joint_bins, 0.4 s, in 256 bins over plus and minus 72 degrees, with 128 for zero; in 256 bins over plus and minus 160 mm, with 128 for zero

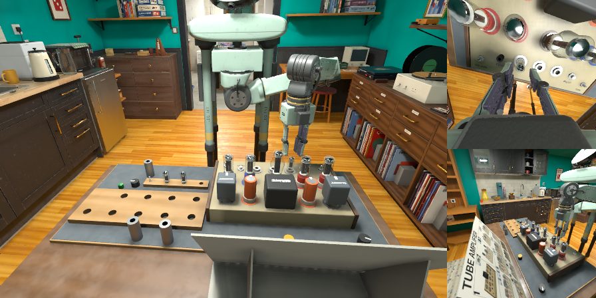R joints -94 103 69 125 67 98 132, 542 172 151, 1 0 -100, 22 -98 0, 32. Torso joints 616. Base. Camera 1203 -14 514, -88 -4 -48, -4 100 -2

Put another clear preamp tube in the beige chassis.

142 138 123 134 117 122 107 67 128 128 128 128
